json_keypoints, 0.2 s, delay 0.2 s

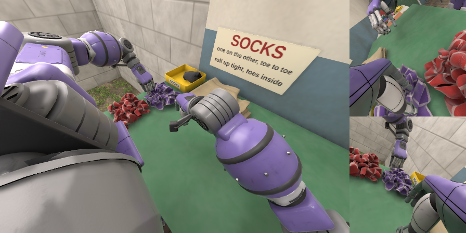R 327 287 943, 7 20 -98, 34 92 21, 51, tips 14 14 124, 21 80 125, 3 80 126, -13 80 122. L 313 574 879, 12 1 -99, -24 97 -2, 16, tips 13 -24 127, 22 -71 129, 4 -40 108, -11 -41 110. Base. Head 55 50. Camera 139 63 1282, 37 53 -77, 82 -57 0
{"right": {"points": [319.0, 263.0, 1060.0, 315.4, 253.8, 935.2, 339.4, 319.3, 950.1], "thumb": [14.5, 13.9, 124.3], "index": [21.4, 80.0, 125.3], "middle": [3.5, 80.4, 125.6], "ring": [-12.7, 80.5, 121.9]}, "left": {"points": [298.8, 572.9, 997.7, 309.2, 591.8, 878.3, 317.7, 556.4, 879.0], "thumb": [13.2, -24.0, 127.0], "index": [21.6, -70.8, 129.3], "middle": [4.3, -39.9, 108.0], "ring": [-10.6, -40.8, 110.3]}, "base": [0.0, 0.0, 0.000], "head": [0.960, 0.871]}

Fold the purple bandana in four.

{"right": {"points": [319.0, 263.0, 1060.0, 315.4, 253.7, 935.1, 339.4, 319.4, 950.1], "thumb": [14.6, 14.4, 124.3], "index": [21.4, 79.4, 125.4], "middle": [3.5, 80.6, 125.6], "ring": [-12.7, 80.6, 121.9]}, "left": {"points": [298.8, 572.8, 997.6, 302.8, 618.1, 877.7, 324.1, 530.0, 879.4], "thumb": [14.2, 13.2, 122.7], "index": [15.1, -106.0, 123.9], "middle": [5.6, -42.7, 75.6], "ring": [-9.6, -39.8, 66.3]}, "base": [-0.1, -0.1, 0.000]}
